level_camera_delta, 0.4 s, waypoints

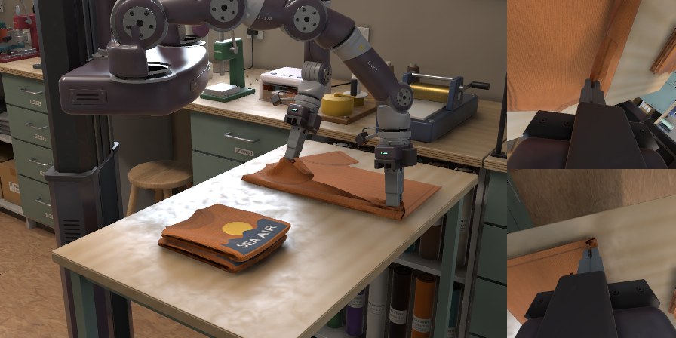R 303 539 1244, 2 97 -24, -61 -18 -77, 4. L 93 518 1484, -30 87 -39, -52 -49 -70, 3. Base. Camera 578, 0 35 94, 100 1 0

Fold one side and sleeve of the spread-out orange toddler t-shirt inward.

R502502504497500498499 L509516511495500504497 B500500500
